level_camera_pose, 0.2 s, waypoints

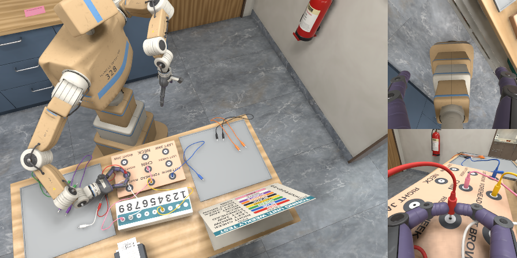R -275 1259 441, 78 22 58, 60 -6 -80, 6, tips 0 -12 130, 0 10 131. L -98 1123 820, 0 100 0, -26 0 -97, 126, tips 0 75 146, 0 -74 147. Base. Camera 1310, 3 88 48, 100 -3 0
R431815360578522558560494420006t500500500i500500500 L476781455500600500474500403126t500500500i500500500 B500500500

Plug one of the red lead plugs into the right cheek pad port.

R431816360579522558560494420000t500507497i500489494
